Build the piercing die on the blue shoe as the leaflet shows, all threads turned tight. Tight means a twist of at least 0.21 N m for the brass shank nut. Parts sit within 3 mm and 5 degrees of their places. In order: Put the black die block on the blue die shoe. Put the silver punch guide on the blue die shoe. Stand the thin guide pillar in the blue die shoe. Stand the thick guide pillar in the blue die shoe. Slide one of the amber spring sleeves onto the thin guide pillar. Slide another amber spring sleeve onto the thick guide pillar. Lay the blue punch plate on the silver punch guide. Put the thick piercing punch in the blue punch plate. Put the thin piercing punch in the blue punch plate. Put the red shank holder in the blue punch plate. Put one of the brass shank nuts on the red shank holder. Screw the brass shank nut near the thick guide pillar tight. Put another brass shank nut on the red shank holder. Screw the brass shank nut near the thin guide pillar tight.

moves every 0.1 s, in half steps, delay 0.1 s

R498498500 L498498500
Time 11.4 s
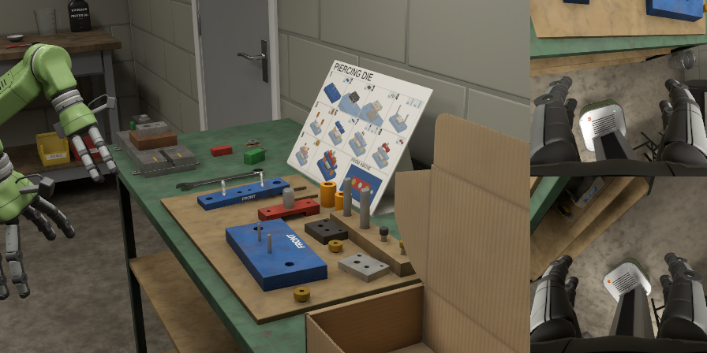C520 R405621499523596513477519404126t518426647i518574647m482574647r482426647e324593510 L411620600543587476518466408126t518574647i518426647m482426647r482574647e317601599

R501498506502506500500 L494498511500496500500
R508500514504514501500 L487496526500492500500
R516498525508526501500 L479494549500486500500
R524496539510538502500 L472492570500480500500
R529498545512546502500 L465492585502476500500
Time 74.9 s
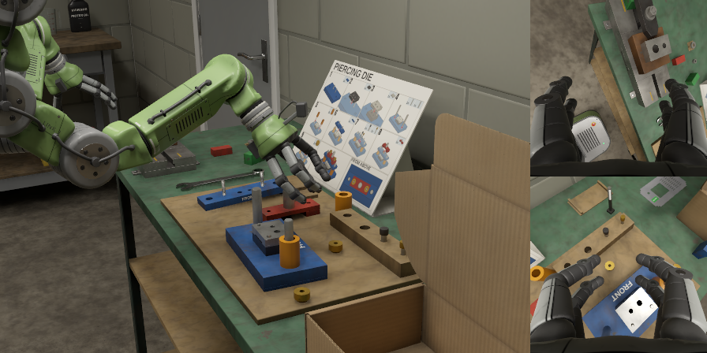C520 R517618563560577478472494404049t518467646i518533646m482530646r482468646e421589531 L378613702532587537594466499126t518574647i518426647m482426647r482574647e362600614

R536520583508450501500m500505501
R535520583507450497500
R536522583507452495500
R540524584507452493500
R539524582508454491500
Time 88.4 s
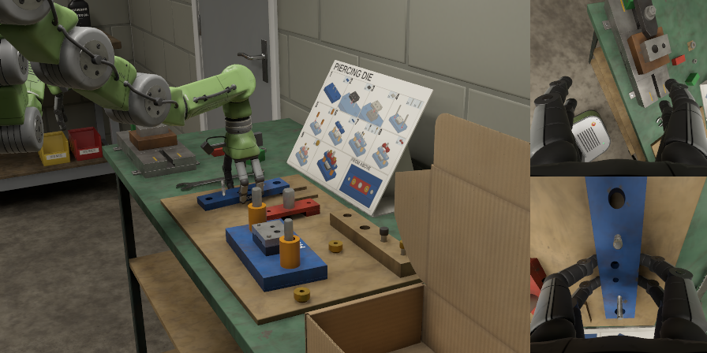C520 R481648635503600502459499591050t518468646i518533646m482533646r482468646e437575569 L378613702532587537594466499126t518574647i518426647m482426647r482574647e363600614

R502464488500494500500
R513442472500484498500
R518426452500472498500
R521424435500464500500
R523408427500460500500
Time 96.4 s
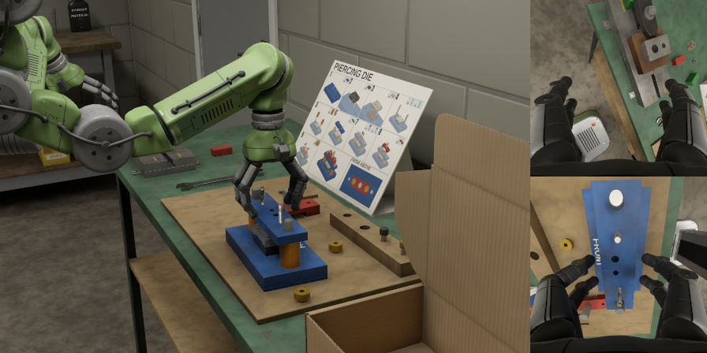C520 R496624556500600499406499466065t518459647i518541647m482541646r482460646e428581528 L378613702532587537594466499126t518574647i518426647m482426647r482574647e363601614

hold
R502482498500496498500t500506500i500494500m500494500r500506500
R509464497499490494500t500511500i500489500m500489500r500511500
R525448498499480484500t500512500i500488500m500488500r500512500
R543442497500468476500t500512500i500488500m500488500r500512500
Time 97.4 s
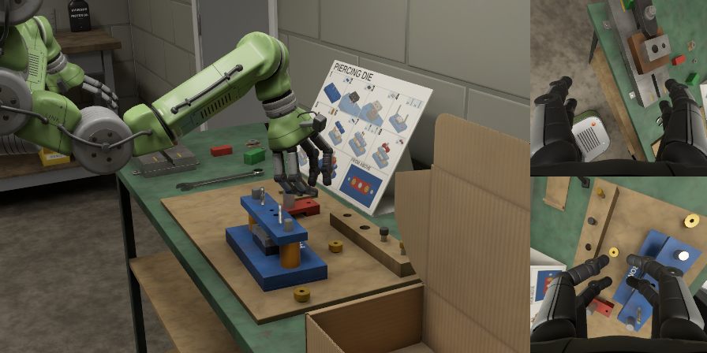C520 R518616556537593501439525425024t518479645i518519645m482520645r482481645e428582528 L378613702532587537594466499126t518574647i518426647m482426647r482574647e362601615

R575530499476450453500t500498501
R575530499472454453500
R575532499468456452500
R573530498465460453500
R567530497467466458500
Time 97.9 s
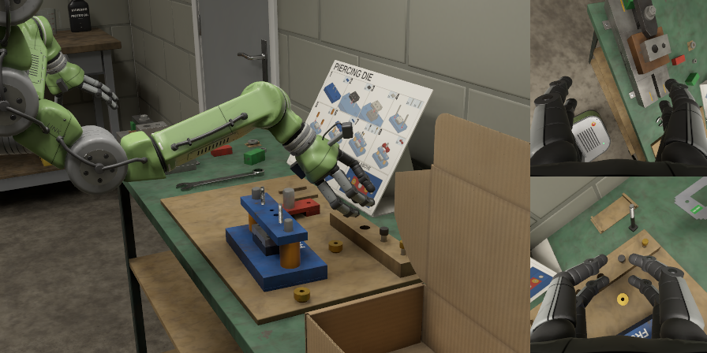C520 R540624557571571503488516402029t518477647i518522647m482522647r482477647e425590526 L378613702532587537594466499126t518574647i518426647m482426647r482574647e362601615

R549532498475476469500
R527532496485486479500
R511522498494492489500
R500510498
hold
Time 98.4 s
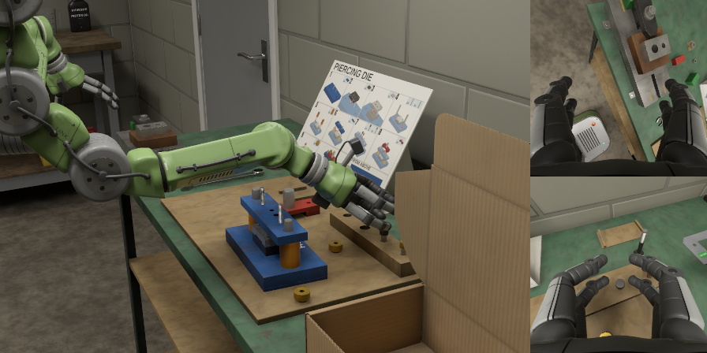C520 R550630557583555505506500400029t518477647i518522647m482523647r482477647e426593526 L378613702532587537594466499126t518574647i518426647m482426647r482574647e362601615

hold
R498502498
hold
hold
hold
R498510498t500505500i500494500m500495500r500505500
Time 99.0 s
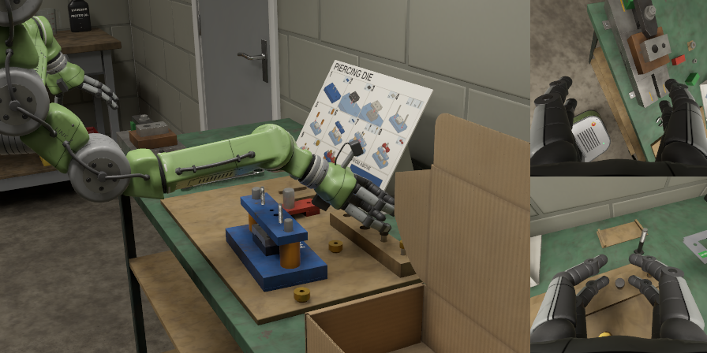C520 R550631557583555505506500400029t518477647i518522647m482523647r482477647e426593526 L378613702532587537594466499126t518574647i518426647m482426647r482574647e362601615

R501520496t500511500i500490500m500489500r500511500
R501518496t500503499i500495499m500495499r500505499
R501512496500502500500t500501500i500498500m500499500r500501500
Rt500503500i500496500m500499500r500504500
Rt500503500i500496499m500496499r500504499
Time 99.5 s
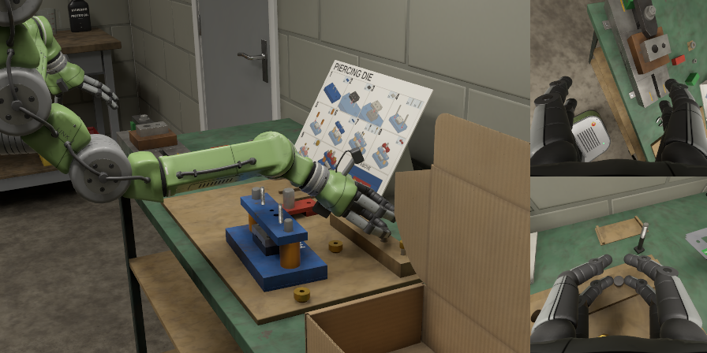C520 R550635556583555505506500400017t518483646i518516646m482516646r482483646e426593526 L378613702532587537594466499126t518574647i518426647m482426647r482574647e362601615

Rt500506498i500491497m500490497r500509497
Rt500499500i500499500m500499500r500501500
Rt500502499i500497499m500495498r500505498
Rt500505499i500494498m500490497r500510497
Rt500508497i500489496m500487495r500514495
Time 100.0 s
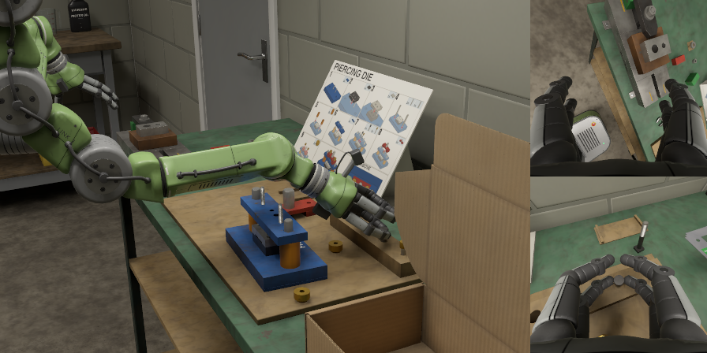C520 R550635556583556505505500400007t518487646i518510645m482515646r482485647e426593526 L378613702532587537594466499126t518574647i518426647m482426647r482574647e362601615

Ri500491496
Ri500495498r500513495
R498496500t500497501i500504501m500496498r500504498
R498484500
R498470498
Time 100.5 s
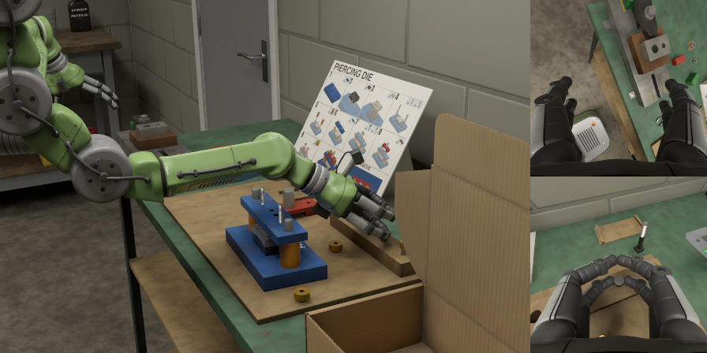C520 R550635556583556505505500400000t518491645i518506644m482515646r482486646e426593526 L378613702532587537594466499126t518574647i518426647m482426647r482574647e362601615

R498460498t500502499i500497499m500491497r500509497
R496452499500502502500t500506498i500492497m500487495r500513495
R478454498503514509500
R460458497506528515500i500495498r500513495
R445464499507540519500t500497501i500504502m500496499r500504499
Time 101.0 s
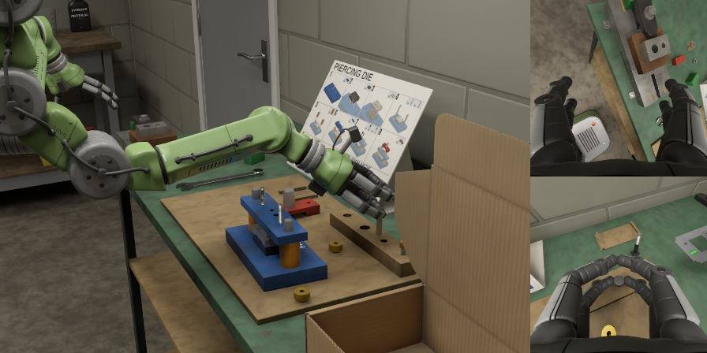C520 R547624556581559500498502400000t518492644i518505643m482514646r482486646e426592526 L378613702532587537594466499126t518574647i518426647m482426647r482574647e362601615

R437468499506548521500
R433470499503552519500i500503501m500496499
R434470497501554516500t500502499i500497498m500491497r500509496
R434470497498556512500t500506498i500492496m500487495r500513495
R434470497497558508500r500513495
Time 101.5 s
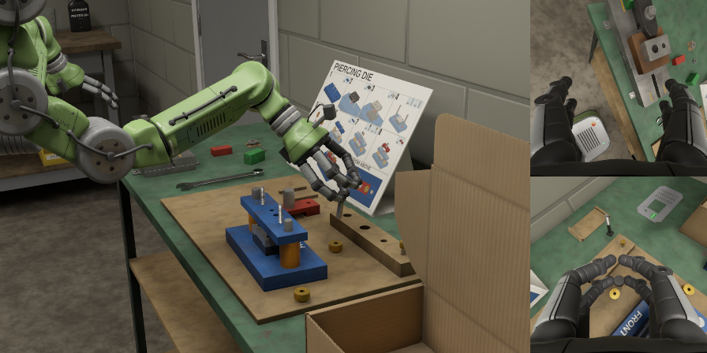C520 R530616555563571469454502411000t518491645i518506644m482515646r482486646e426587532 L378613702532587537594466499126t518574647i518426647m482426647r482574647e362601615

R434472497493558503500i500495498
R432474496490556500500t500497501i500504502m500496499r500504499
R434476497489556496500
R434480497485554493500
R437488499481550491500t500502499i500497498m500491496r500509496
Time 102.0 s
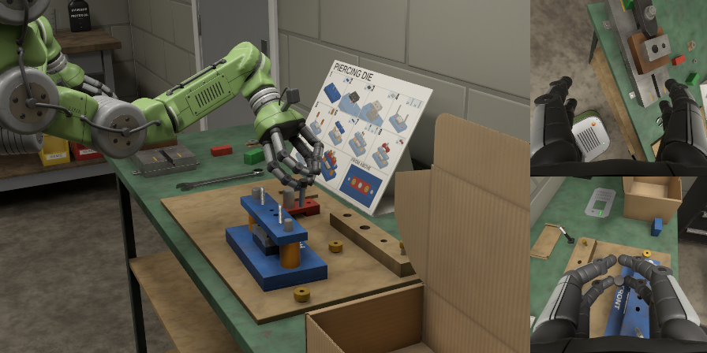C520 R511609553539567437416498445002t518490645i518508645m482515647r482486647e430580541 L378613702532587537594466499126t518574647i518426647m482426647r482574647e362601615

R441496498482546489500t500505498i500493497m500488495r500512495e511450530 Le500502500
R458506497486534489500i500493497m500488495r500513495e508452522 Le500504500
R472516495489520494500m500488495r500513495e507470515
R485514495494510497500t500497501i500504502m500496499r500504499e507484509 Le500498498
hold
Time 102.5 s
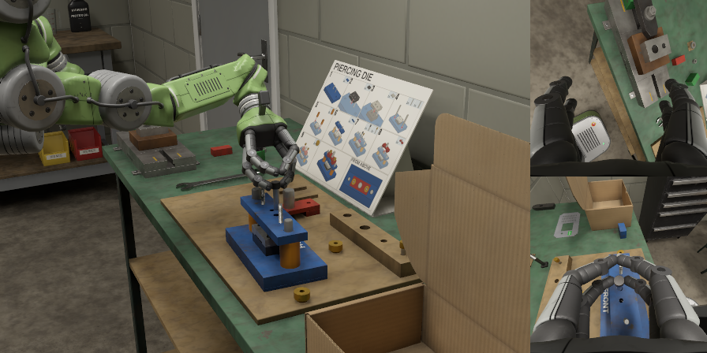C520 R499610553522555420404500473000t518492644i518505643m482514646r482486646e431570547 L378613702532587537594466499126t518574647i518426647m482426647r482574647e362601615

R499502496i500503501
Rt500502499i500497498m500491496r500509496
Rt500506498i500492497m500487495r500513495
Ri500493497
Rr500513495
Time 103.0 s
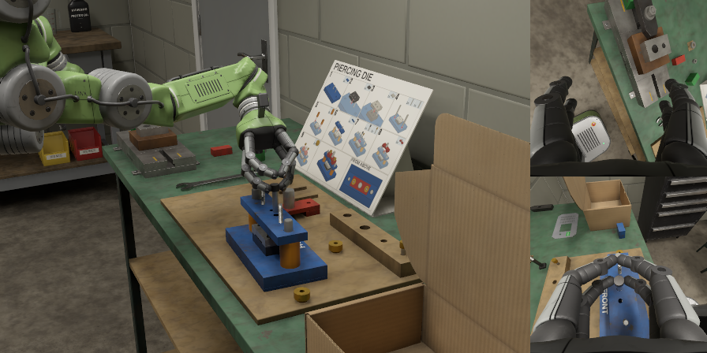C520 R499610552522555419403500474000t518492644i518505643m482514646r482486646e432570547 L378613702532587537594466499126t518574647i518426647m482426647r482574647e362601615

Rt500497501i500504502m500496499r500504499
hold
Ri500503501
Rt500502499i500497498m500491496r500509496
R500504498t500504498i500494497m500489496r500511495
R501508496t500505498i500494497m500488495r500512495
R501508496i500495498m500488495r500513495
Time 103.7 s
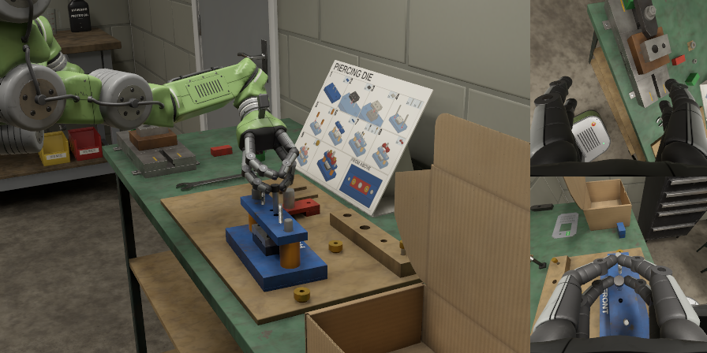C520 R499611553522555420403500474000t518492644i518505643m482514646r482486646e432570548 L378613702532587537594466499126t518574647i518426647m482426647r482574647e362601615

R499508496t500501500i500499500m500492497r500509497
R498504498t500497501i500504502m500496499r500504499
hold
Rt500499500i500501500m500494498r500507498
Rt500504498i500494497m500489495r500512495
R499502496t500505498i500492496m500487495r500513494
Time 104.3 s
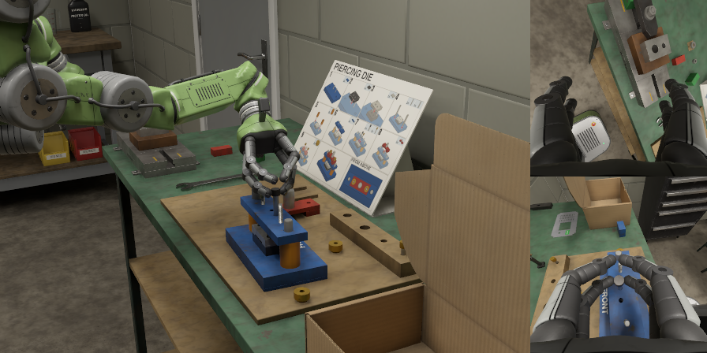C520 R499613552522555420403500474002t518490645i518508645m482515646r482486647e432571548 L378613702532587537594466499126t518574647i518426647m482426647r482574647e362601615

R499510494
R499518494t500501500i500499500m500492497r500509497
R499526494t500497502i500504502m500496499r500504499
R499532496t500497501
R498526498t500499500i500501500m500494498r500506498
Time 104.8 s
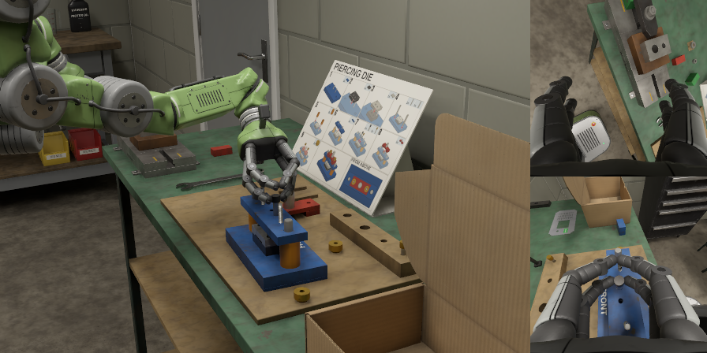C520 R499617552522555419403500474000t518491645i518506644m482515646r482486646e432573547 L378613702532587537594466499126t518574647i518426647m482426647r482574647e362601615

R498518498t500504498i500494497m500489495r500512495
R498514498t500506498i500493497m500487495r500513495
R498510498
Rt500501500i500499500m500492497r500509497
Rt500497501i500504502m500496499r500504499
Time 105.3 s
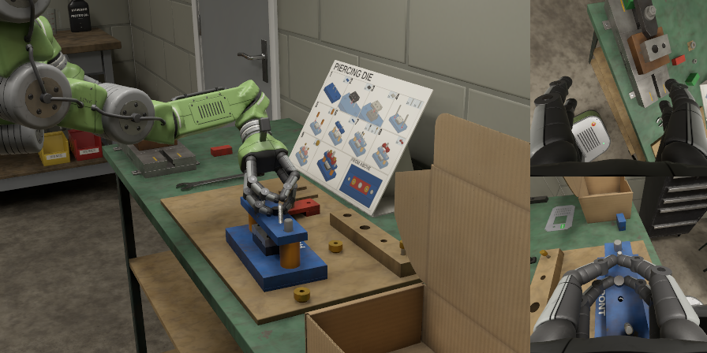C520 R499622552522555419403500474000t518492644i518505643m482514646r482486646e432576547 L378613702532587537594466499126t518574647i518426647m482426647r482574647e362601615

hold
Rt500499500i500501500m500494498r500506498
Rt500502499i500497498m500492497r500509496
Rt500499500i500500499m500495498r500505498
R499500496t500493501i500509501m500502499r500498499
Rt500488502i500515503m500506500r500493500
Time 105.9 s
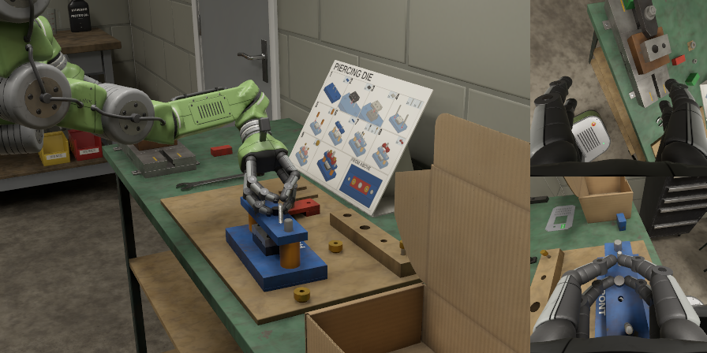C520 R499622552522555420403501474001t518490645i518507644m482515646r482486646e432576547 L378613702532587537594466499126t518574647i518426647m482426647r482574647e363601615

Rm500507501r500492501
R498498498m500507501r500492501
R498496498r500494501
R498482498m500504501r500496501
R503466496502498502500i500501500m500500501r500500501
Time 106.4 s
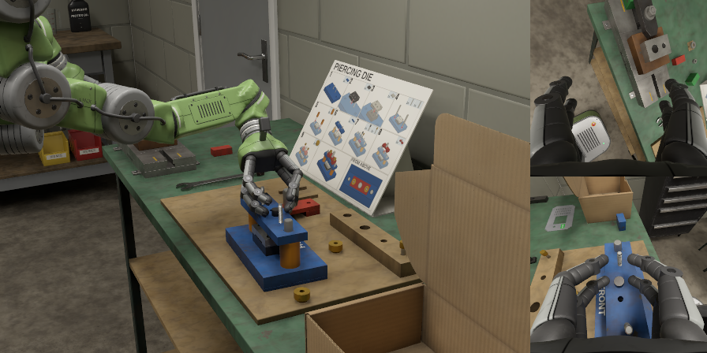C520 R499621552522555420403500474026t518479647i518521646m482523646r482477647e432576547 L378613702532587537594466499126t518574647i518426647m482426647r482574647e362601615

R522452492507488507500m500499500r500502500
R545446487512474510500e497488479 Le500502500
R566468483516460513500
R581496477520450516500m500499500
R587518476518444511500
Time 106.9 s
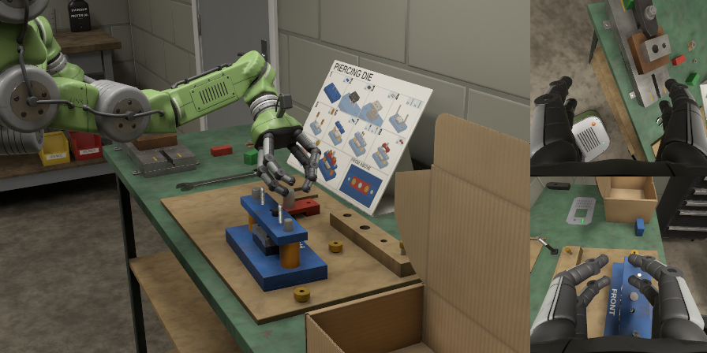C520 R511612550533565432412495452027t518479647i518521646m482522647r482478647e432574543 L378614702532587537594466499126t518574647i518426647m482426647r482574647e362601615

R589528479515440507500
R589534479512438502500
R587534478509438497500
R585534478505438493500
R585536478502440490500
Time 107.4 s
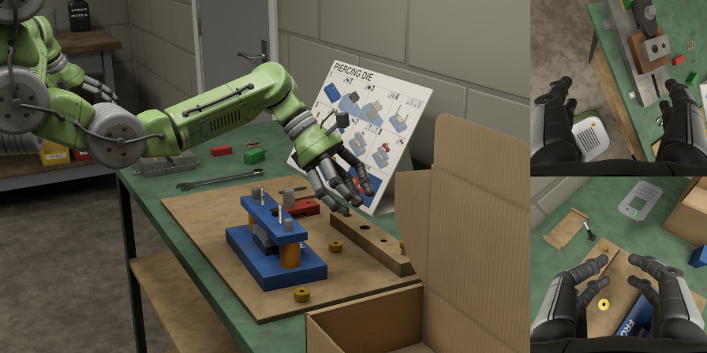C520 R537620545559573466451498413027t518479647i518521646m482522647r482478647e431582533 L378613702532587537594466499126t518574647i518426647m482426647r482574647e362601615

R583536480500442486500
R576534481499448484500
R553536485498462486500
R528532491500478490500
R509522495499490494500
